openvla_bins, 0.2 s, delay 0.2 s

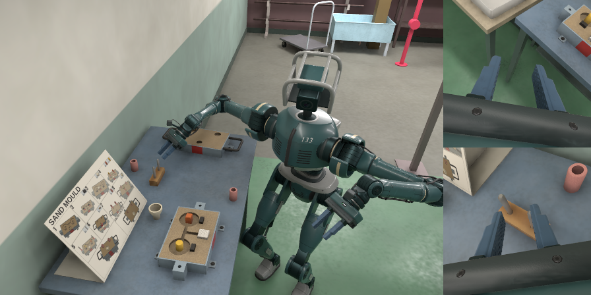R -279 32 1635, -67 74 -4, -54 -46 70, 34. L 317 263 1101, -74 68 1, -44 -50 74, 42. Base. Camera 1067, 1 -83 -56

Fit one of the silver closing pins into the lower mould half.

128 128 129 128 128 128 78 128 128 128 128 128 128 98 128 128 128
